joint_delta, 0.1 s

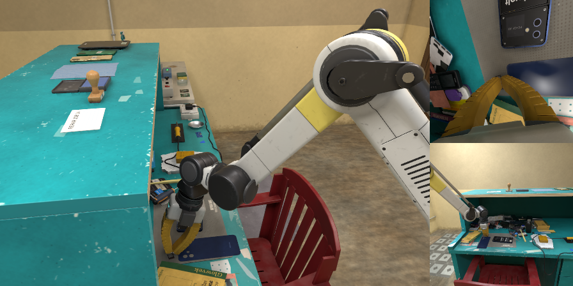R joints 48 46 144 14 78 -140, 493 -424 7, 31 1 -95, -95 -1 -31, 0. Torso joints 33. Camera 467 192 638, -13 -88 -46, -99 14 0

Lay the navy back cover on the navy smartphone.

R492502490470519513500
